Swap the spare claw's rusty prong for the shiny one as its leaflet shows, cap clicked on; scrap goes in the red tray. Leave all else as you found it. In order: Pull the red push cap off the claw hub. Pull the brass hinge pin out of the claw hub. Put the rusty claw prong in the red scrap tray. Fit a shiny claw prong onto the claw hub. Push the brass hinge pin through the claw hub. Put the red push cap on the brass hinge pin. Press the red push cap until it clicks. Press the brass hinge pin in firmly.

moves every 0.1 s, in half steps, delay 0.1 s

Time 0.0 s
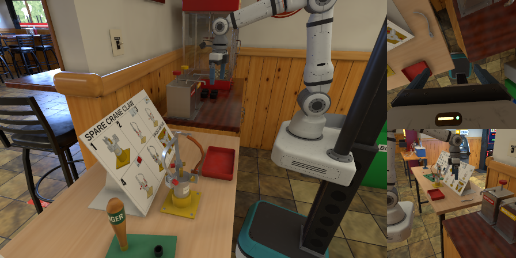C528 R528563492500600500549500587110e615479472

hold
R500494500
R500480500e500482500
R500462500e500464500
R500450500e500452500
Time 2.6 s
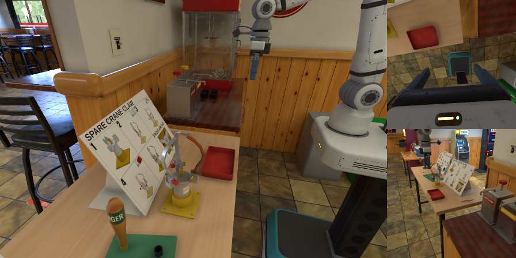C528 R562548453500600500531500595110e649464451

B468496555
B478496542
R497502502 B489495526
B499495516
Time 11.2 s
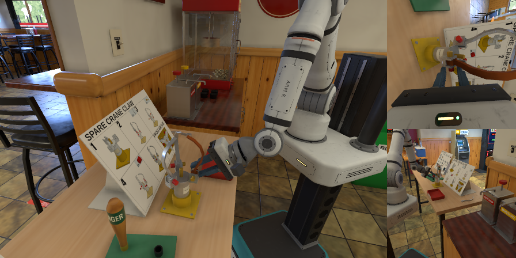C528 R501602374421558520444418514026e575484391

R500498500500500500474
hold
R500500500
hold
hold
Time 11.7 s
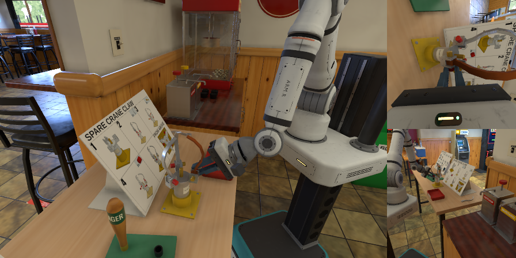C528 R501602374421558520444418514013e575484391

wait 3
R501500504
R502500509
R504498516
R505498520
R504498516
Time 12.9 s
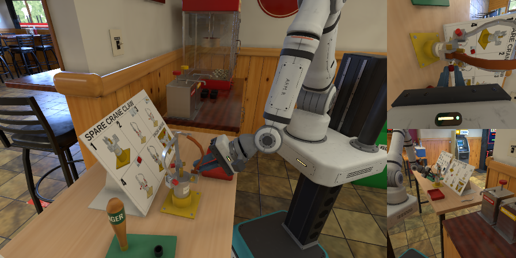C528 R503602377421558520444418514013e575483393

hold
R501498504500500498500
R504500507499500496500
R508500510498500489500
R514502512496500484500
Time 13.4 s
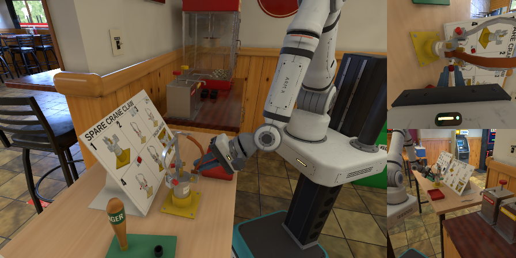C528 R503602378422559520442419514013e576482394

R518504511494500476500
R522506510493500469500
R523510506492500465500
R526514504492500465500
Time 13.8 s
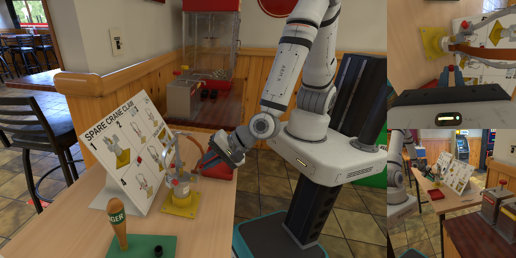C528 R507603380433573517429431517013e578478399

R526518504491500463500
R528522505491500463500
R526528502491500463500
R528534503493500463500
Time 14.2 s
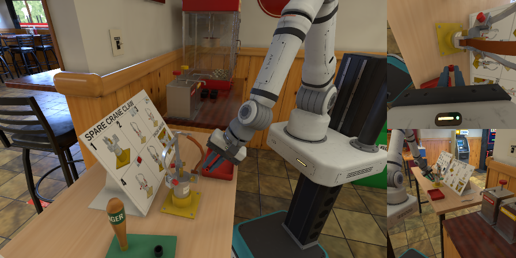C528 R512606381454588512415452521013e578476405

R528540503493500463500
R528544503490500465500
R528550503490500465500
R528552503490500465500
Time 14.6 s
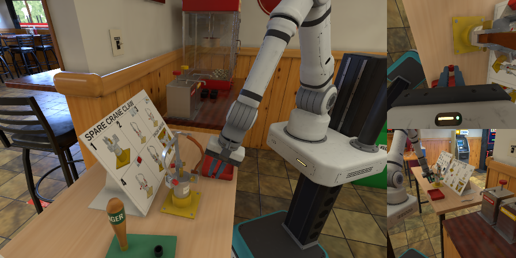C528 R517613381473596507407472523013e573478406

R527554500492500467500
R522554501492500473500
R515548499494500482500
R508542500497500489500
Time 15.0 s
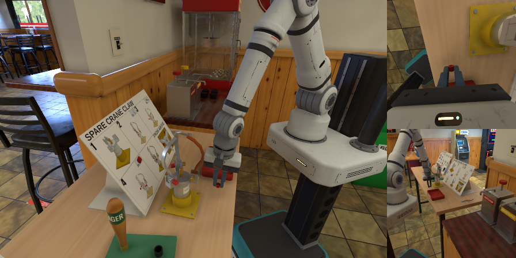C528 R522625382496600501403496524013e564484404

R506530501
R504522501
R502512500
R500508500
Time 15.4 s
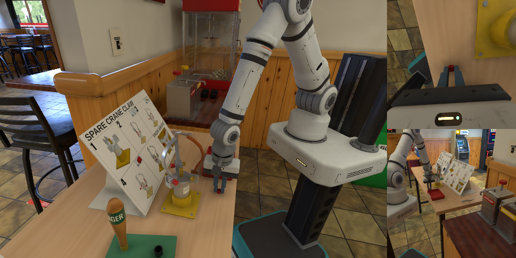C528 R523631382500600500403500524013e559489403

hold
hold
R500500500 B500500500
hold
hold
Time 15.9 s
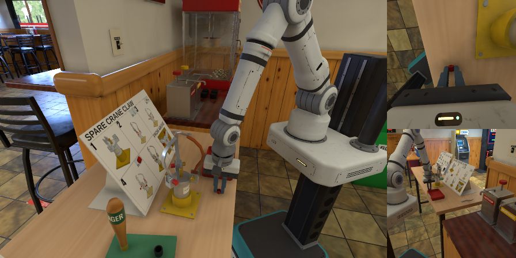C528 R523631382499600500403499524013e559489402

hold
R500500500500500500513
hold
hold
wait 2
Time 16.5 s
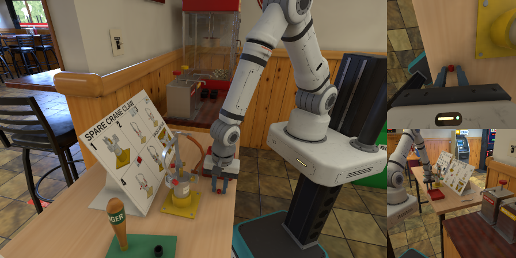C528 R523631382499600500403499524026e559489402

R500496500
R500490500
R499476498
R500462492501500504500
R498450481503500511500
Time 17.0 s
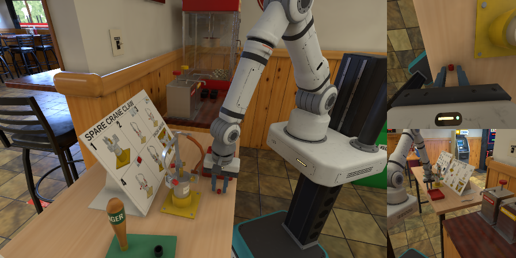C528 R523629382499600500403499524026e560487403

R497446468505500520500
R494444457508500527500
R493444453509500531500
R491446453508500535500
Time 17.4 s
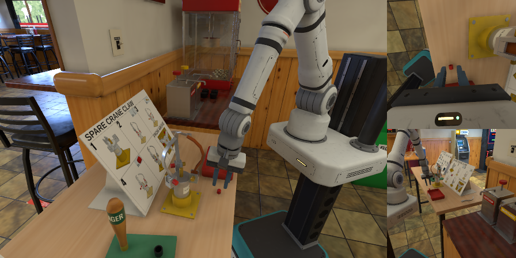C528 R522619376487599503404487524026e569481402

R488450456508500535500
R483452459509500537500
R478456462509500537500
R477460468507500537500
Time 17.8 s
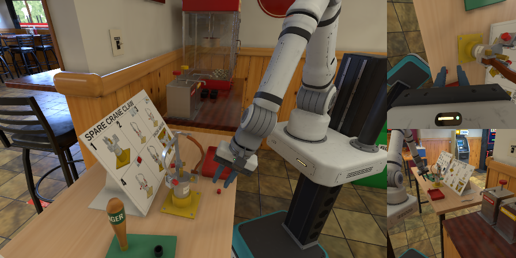C528 R520610368468594508408467522026e579478399

R473466475508500535500
R469470482510500535500
R468474488509500537500
R467478492507500537500
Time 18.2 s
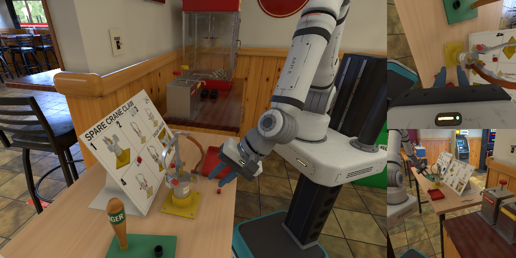C528 R515601362443581515421441519026e583478395

R464482495508500535500
R461490499507500531500
R460500503504500524500
R464508505504500516500
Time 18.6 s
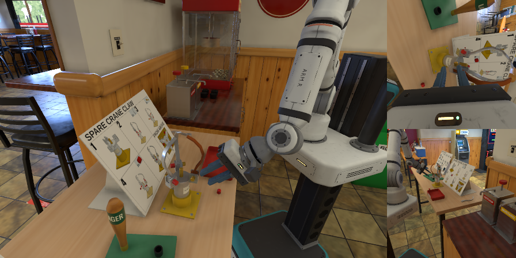C528 R507598361426564519437423515026e582482389

R467512508502500509500
R474516506501500504500
R480514507
R486510505
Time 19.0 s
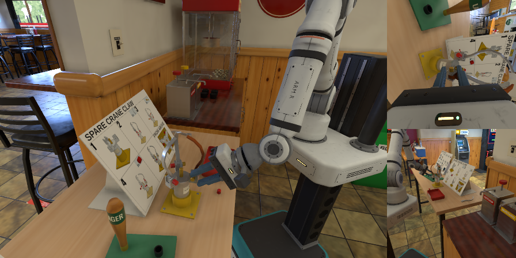C528 R501600362421558520443419514026e577486387

R493504502
hold
R500500500500500500474
hold
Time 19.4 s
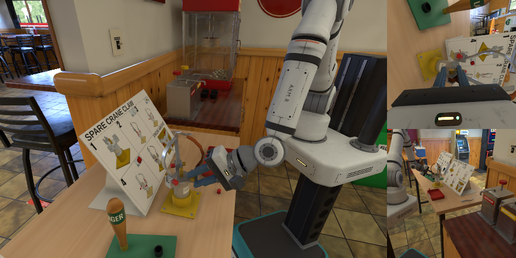C528 R499602362421558520444419514026e575487386

hold
hold
hold
hold
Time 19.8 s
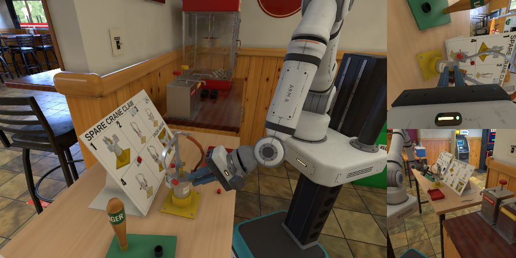C528 R499602362421558520444419514012e575487386

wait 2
R499498496
R498498491
R497500481
R494500474
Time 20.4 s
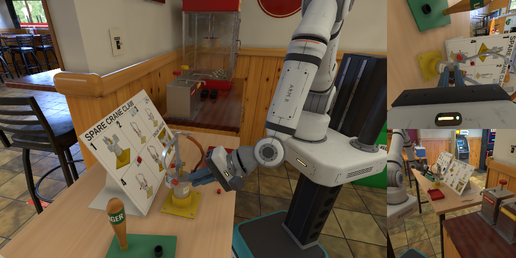C528 R498602361421558520444419514012e575487386

R492500467
R491500463
R495506464499500496500
R499510469497498489500
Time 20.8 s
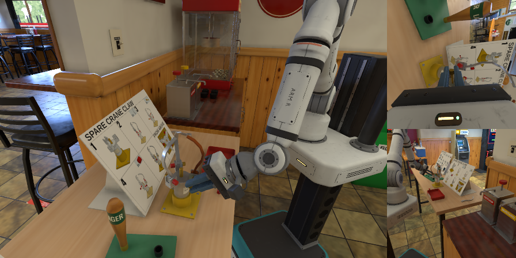C528 R497602354421558520443419514012e575489383

R506518477492498482500
R512524484490498475500
R517530488489498469500
R521532491490498467500
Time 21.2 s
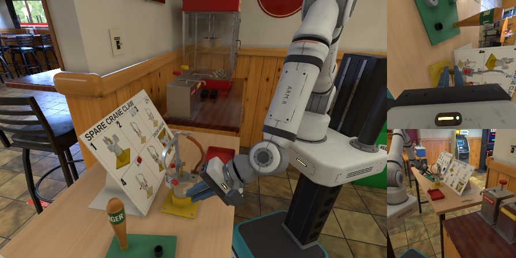C528 R498606350430569516433428517012e574490383

R523532491488498464500
R525532492486498464500
R525532492486498464500
R525532492488498464500
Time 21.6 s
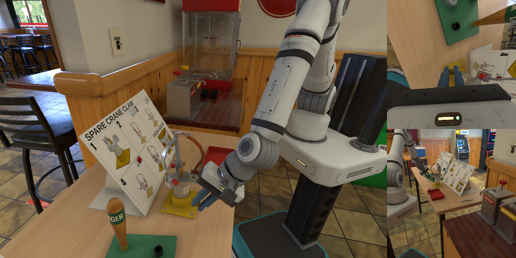C528 R503612348449585509417448521012e572489385

R525530490488498464500
R525530490486498464500
R525530492486498464500
R525530492486498466500
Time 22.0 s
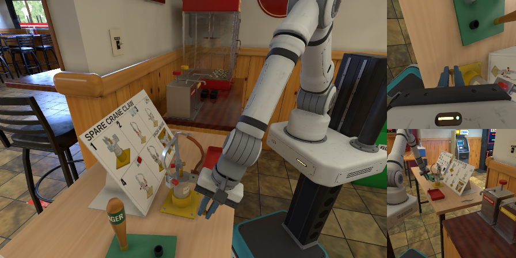C528 R508618346471596500407471524012e568490387

R525530492488498466500
R523530489489498470500
R518532492491498477500
R512530495494498484500
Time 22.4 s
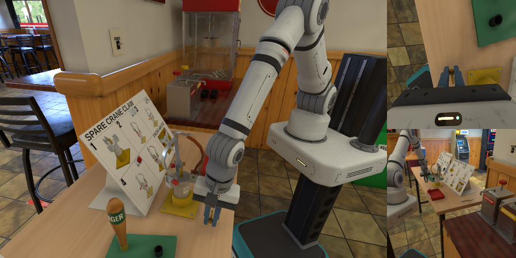C528 R512625344492599492403494524012e563494388

R506528499496500491500
R504522501
R502516500
R502508500
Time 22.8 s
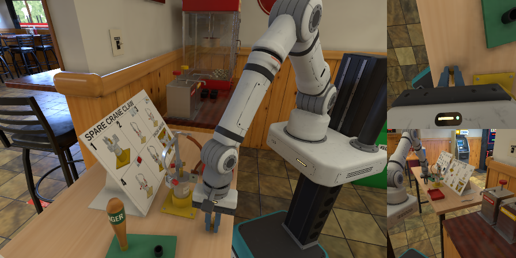C528 R513630344497599490403500524012e559498387

hold
hold
R500500500
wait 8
R500500500500500500514
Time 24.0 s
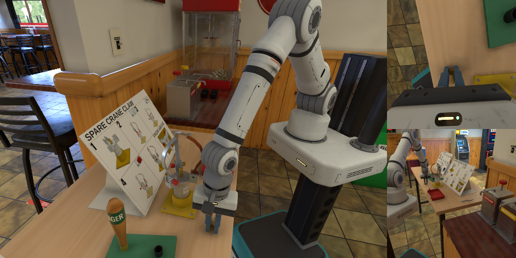C528 R513631344497599490403499524012e559499387

hold
hold
hold
R500496500
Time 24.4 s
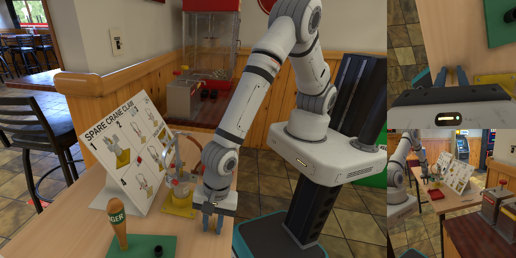C528 R513631344497599490403499524026e559499386

R500492500
R502482500
R508468500498500500500
R518454502493498502503
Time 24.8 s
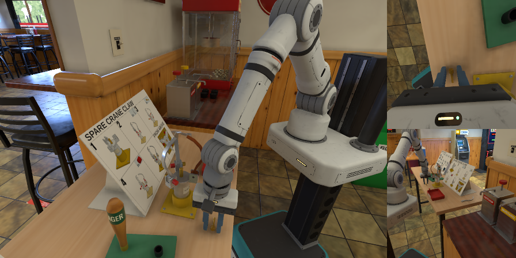C528 R513628344497599490403499524026e559498387

R536442505488498505500
R550434508482498508500
R563428513477498509500
R566424518473498510500
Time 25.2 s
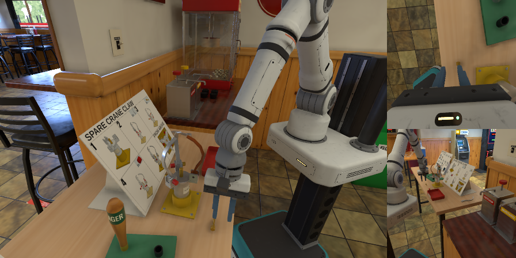C528 R521617345493598480403498523029e567488393

R563422522472498512500
R552426523470498511500
R535434527470496511500
R518438529470496511500
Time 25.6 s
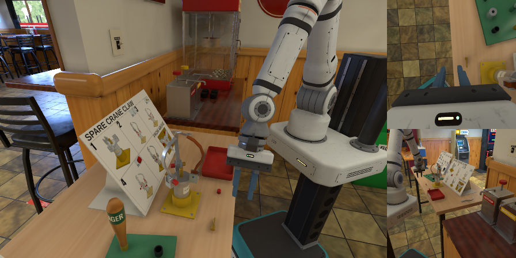C528 R532603349486592464403494523029e582474406

R497442536470496511500
R481444543470498513500
R459448548470498513500
R444454552470496513500
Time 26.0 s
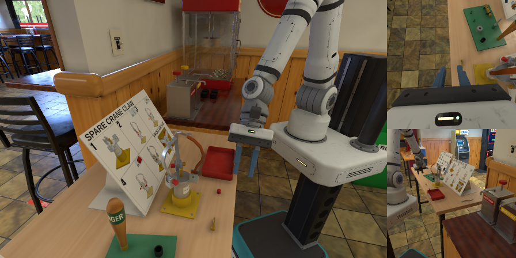C528 R532590357479580444403490523029e589468418

R431462555470496513500
R425466556472498514500
R426472550475498510500
R434478543479498509500
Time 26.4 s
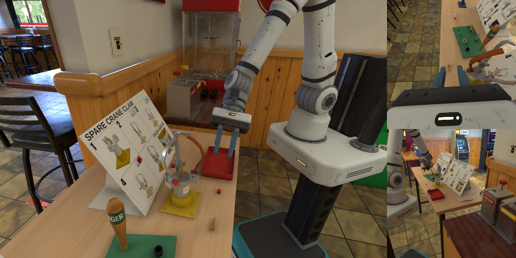C528 R520583367475567431403487523029e586468426

R451486533486500507500
R468490521491500504500
R487496509
R495498503
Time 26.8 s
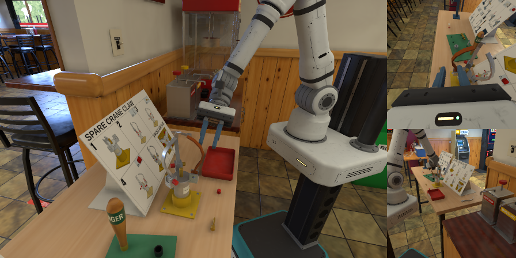C528 R509580374472557423404485523029e579470429

hold
hold
hold
R498504493
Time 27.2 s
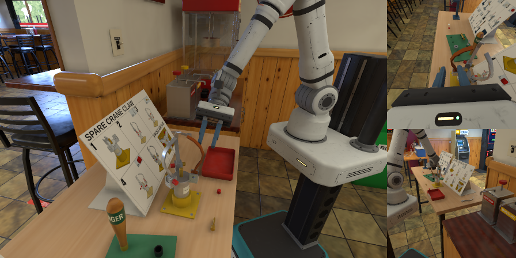C528 R509580374472557423404485523029e578470430

R495510486500500502500
R491516477
R490520473
R490520473
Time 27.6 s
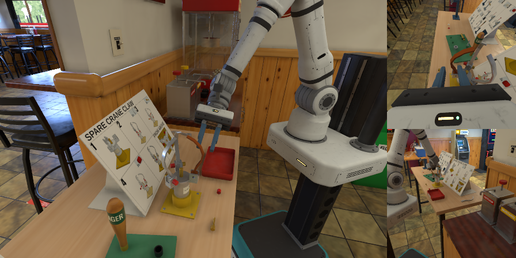C528 R507582371472557423404484523029e576471428

R491518477
R494512484
R496506491
R499502496
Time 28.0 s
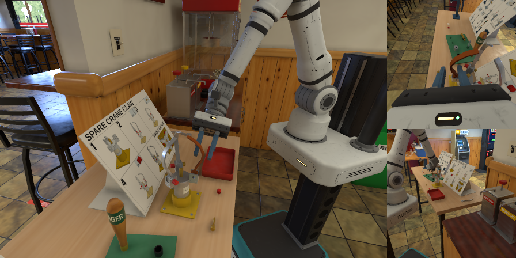C528 R506585367472557423404484523029e572474425

hold
hold
R500500500500502500471
hold
hold
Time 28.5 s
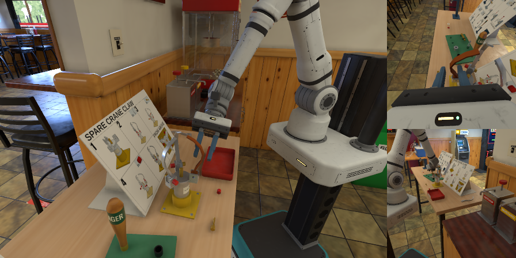C528 R506585367472557423404484523029e572474425

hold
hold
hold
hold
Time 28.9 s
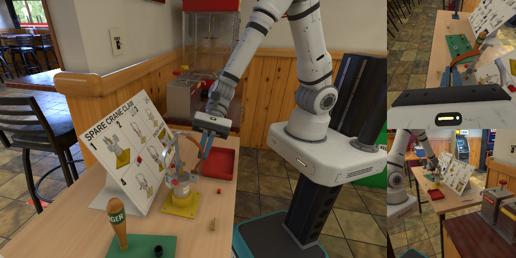C528 R506585367471557423404484524004e572474425

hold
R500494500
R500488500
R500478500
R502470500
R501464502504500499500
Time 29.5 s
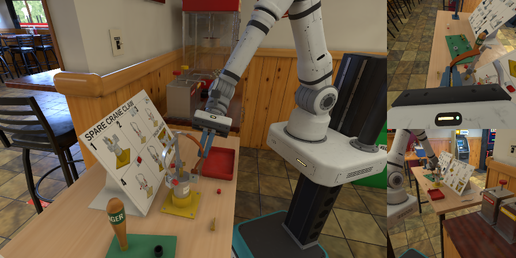C528 R506583367471557423404484524005e573473425

R501466502509498498500
R503476505515498498500
R504492509522500495500
R507504514531500493500
